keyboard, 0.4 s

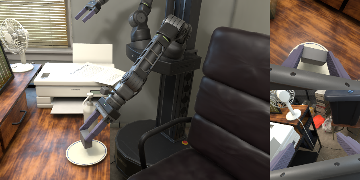R -340 298 1693, -64 61 -47, -57 4 82, 110. L -156 562 795, -63 71 -32, -45 0 89, 59. Camera 656, 2 42 91, 100 -5 0

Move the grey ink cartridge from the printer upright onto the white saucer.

L> a2 f27 w5 x6
